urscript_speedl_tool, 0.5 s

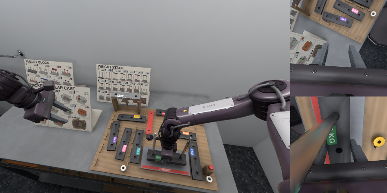R 102 680 250, -1 100 -8, 14 8 99, 50. L -322 404 307, 30 92 23, 22 17 -96, 45. Base. Camera 761, 0 70 71, 100 0 0

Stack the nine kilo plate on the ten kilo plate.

speedl(in_tool([0.000, 0.000, 0.007, 0.00, 0.00, -0.01]), a=5) # right
rq_move(104) # right
speedl(in_tool([0.000, 0.000, 0.000, 0.00, 0.00, 0.00]), a=5) # left
rq_move(152) # left
set_base([0.000, 0.000, 0.000])
